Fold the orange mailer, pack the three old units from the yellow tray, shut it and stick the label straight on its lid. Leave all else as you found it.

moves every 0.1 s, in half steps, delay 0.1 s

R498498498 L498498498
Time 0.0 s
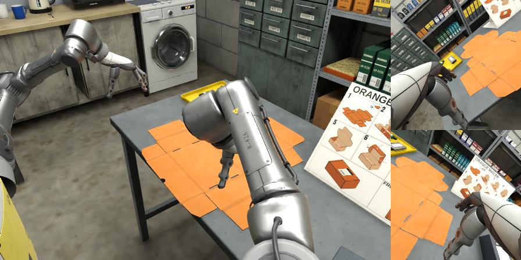C533 R525629398500600500588500548104t509490633i525612635m507613635r489613631e523592301 L439619495500600500412500452104t509510633i525388635m507387635r489387631e340614490

R498494498 L498494498
R500486498e500490502 L498484498e502486500
R501474496e500476500 L499472496e502474500
R499460496e500466502 L499460496e504464501
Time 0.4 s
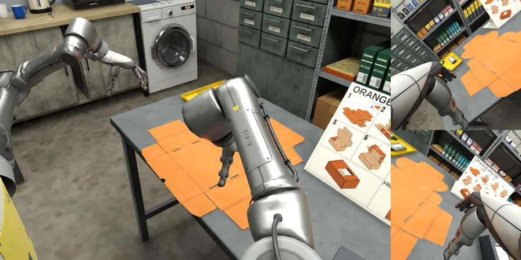C533 R525626398500600500588500548104t509490633i525612635m507613635r489613631e523589301 L439617495500600500412500452104t509510633i525388635m507387635r489387631e340611490

R499452496e499462504 L499452496e504458501
R498456498e499464504 L498456498e504458501
R500464498e502468502 L498462498e502464500
R500460498e502464502 L498460498e502462500
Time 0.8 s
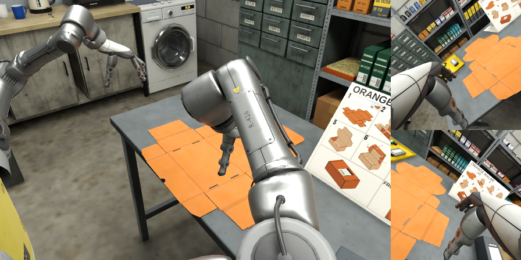C533 R525618398500600500588500548104t509490633i525612635m507613635r489613631e523581301 L439608495500600499412500452104t509510633i525388635m507387635r489387631e340602490

R498456498e500458502 L498456498e502458500
R499458496e500462502 L499458496e502462500
R499462496e502468502 L499462496e504464501
R500458498e502462502 L500458498e504460501
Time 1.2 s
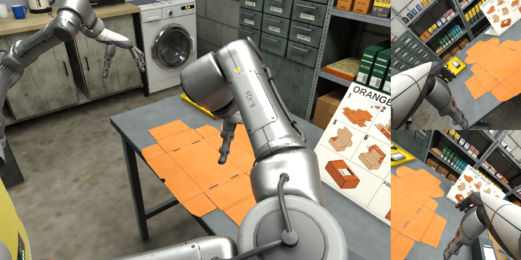C533 R525610398500600500588500548104t509490633i525612635m507613635r489613631e523574301 L439600495500600500412500452104t509510633i525388635m507387635r489387631e340596490

R498456498e500458502 L498454498e502456500
R498460498e500462502 L498458498e502460500
R499462496e500466502 L499462496e502464500
R500464498e502468502 L498464498e502466500
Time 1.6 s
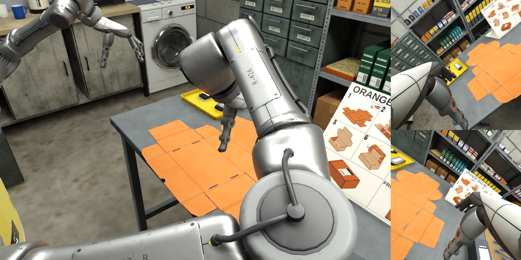C533 R525601398500600500588500548104t509490633i525612635m507613635r489613631e523565301 L439591495500600499412500452104t509510633i525388635m507387635r489387631e340587490

R500462498e502464502 L498460498e502462500
R498458498e502460502 L499456496e502458500
R499458496e502460502 L499458496e502460500
R499466496e502466500 L499468496e502466500
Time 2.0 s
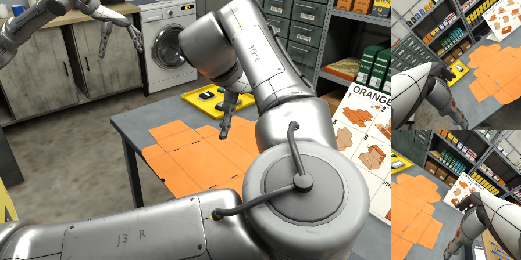C533 R525593398500600500588500548104t509490633i525612635m507613635r489613631e523557302 L439583495500600500412500452104t509510633i525388635m507387635r489387631e340578490

R499480496e502480502 L499480496
Re500492502 L498490498
R500498498
R500496498
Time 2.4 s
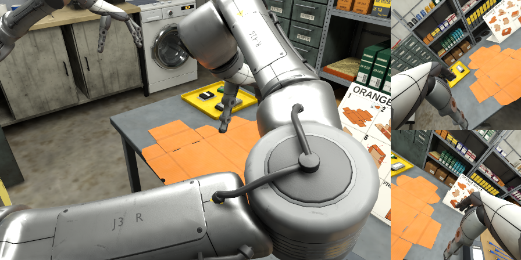C533 R525590398500600500588500548104t509490633i525612635m507613635r489613631e523552301 L439580495500600499412500452104t509510633i525388635m507387635r489387631e340574490

hold
hold
B501502500
B505510503
B510524507
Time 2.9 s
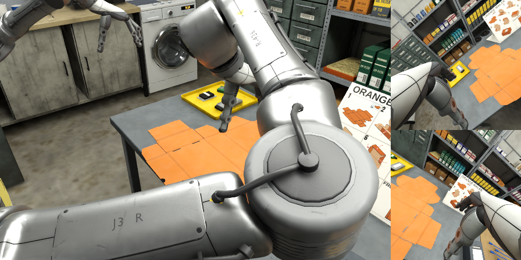C533 R525589398500600500588500548104t509490633i525612635m507613635r489613631e523551302 L439579495500600500412500452104t509510633i525388635m507387635r489387631e340574490

B516537510
B520547513
L495504509 B522551514
B522549514
